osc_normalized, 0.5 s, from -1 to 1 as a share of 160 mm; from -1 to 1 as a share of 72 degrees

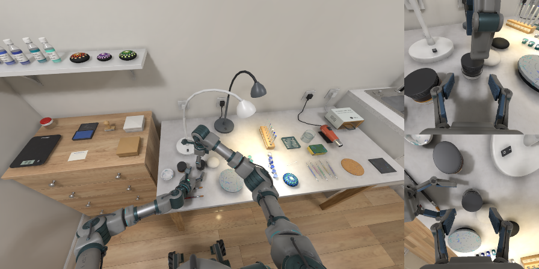R 584 -105 101, 1 0 -100, 88 -48 1, 72. L 545 -71 41, 74 -55 -38, -60 -80 0, 72. Camera 117 -16 848, 65 -13 -75, -20 -98 0

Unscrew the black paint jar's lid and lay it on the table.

[0.009, 0.005, -0.104, 0.000, 0.000, 0.000, -0.50, 0.093, -0.075, -0.048, 0.000, 0.000, 0.000, -0.49]
